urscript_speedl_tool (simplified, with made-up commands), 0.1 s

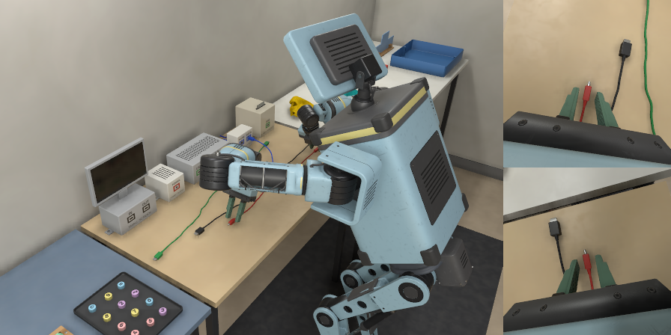R 279 1053 1811, 26 90 36, 82 0 -58, 31. L -62 1053 1330, -26 89 -38, -82 1 57, 31. Base. Camera 1076, 0 54 84, 100 0 0

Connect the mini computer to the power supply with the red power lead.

right: speedl(in_tool([-0.010, 0.000, 0.021, 0.00, 0.00, 0.00]), a=5)
right: rq_move(184)
left: speedl(in_tool([-0.012, 0.001, 0.018, 0.00, 0.00, 0.00]), a=5)
left: rq_move(184)
set_base([0.000, 0.000, 0.00])
